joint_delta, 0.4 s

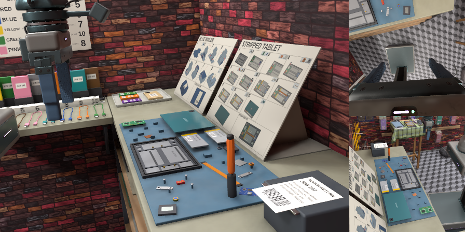R joints 20 5 -2 134 0 41 -22, 367 -123 231, 0 0 -100, 0 -100 0, 110. Torso joints 571. Base. Camera 497 -716 359, 10 96 -28, 99 -12 -8

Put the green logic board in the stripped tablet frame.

R501498499501500500498500 B542501542
